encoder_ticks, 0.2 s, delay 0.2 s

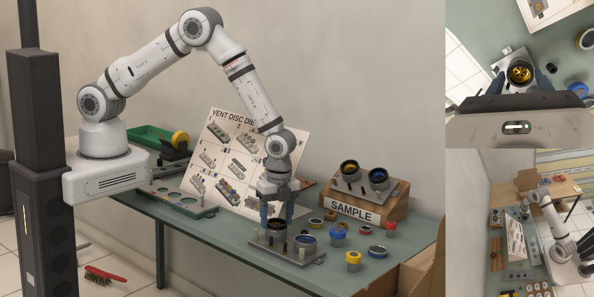R joints 67 49 98 0 34 -136, 277 -515 64, 0 1 -100, 93 -37 0, 64. Torso joints 572. Base. Camera -839 -1476 740, 65 69 -30, 73 -68 2
2813,2605,3162,2053,2430,501,64,572,0,0,2048

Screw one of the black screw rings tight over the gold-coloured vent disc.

2814,2605,3162,2055,2430,158,64,572,0,0,2048
